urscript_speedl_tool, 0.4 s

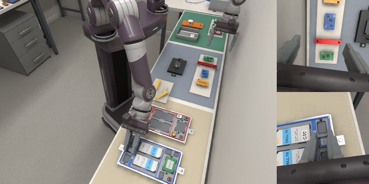R -33 664 318, -25 73 -63, -93 1 38, 21. L 406 537 799, -11 97 -23, -88 2 48, 94. Camera 1550, 0 74 67, 100 0 0

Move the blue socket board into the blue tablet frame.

speedl(in_tool([-0.002, 0.000, 0.002, -0.01, -0.01, -0.01]), a=5) # right
rq_move(171) # right
speedl(in_tool([0.000, 0.000, 0.000, 0.00, 0.00, 0.00]), a=5) # left
rq_move(0) # left
